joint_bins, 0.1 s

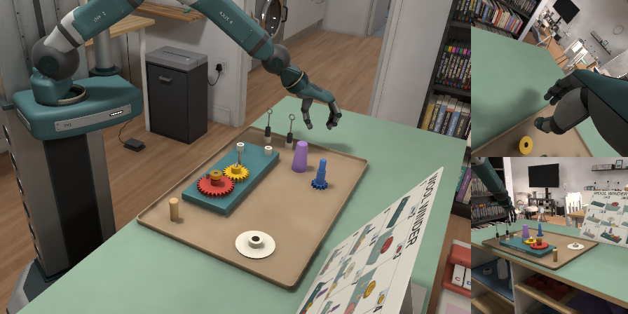R joints -53 45 85 5 1, 460 570 85, 9 11 -99, 61 78 14, 38, tips 15 21 124, 21 73 125, 4 73 125. Torso joints 569. Camera 1184 -315 640, -67 54 -52, 61 79 4

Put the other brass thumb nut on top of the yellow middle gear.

128 131 128 125 128 100 128 128 128 128 128 128 128 128 128 128
